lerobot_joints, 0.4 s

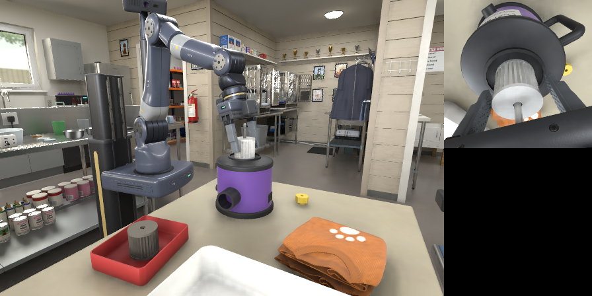R joints 22 23 85 0 56 0, 511 -180 172, 25 -10 -96, 36 93 0, 74. Torso joints 463. Base. Camera 690 -787 299, -37 91 -21, 93 37 -1
{"j1.pos": 21.8, "j2.pos": 23.5, "j3.pos": 85.2, "j4.pos": 0.0, "j5.pos": 55.8, "j6.pos": -0.5, "grip.pos": 68, "t1.pos": 462.6, "forward.pos": 0.0, "left.pos": 0.0, "turn_left.pos": 0.0}

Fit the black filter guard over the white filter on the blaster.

{"j1.pos": 21.8, "j2.pos": 21.1, "j3.pos": 80.1, "j4.pos": 0.0, "j5.pos": 63.3, "j6.pos": -0.5, "grip.pos": 68, "t1.pos": 462.7, "forward.pos": -0.1, "left.pos": 0.0, "turn_left.pos": 0.0}
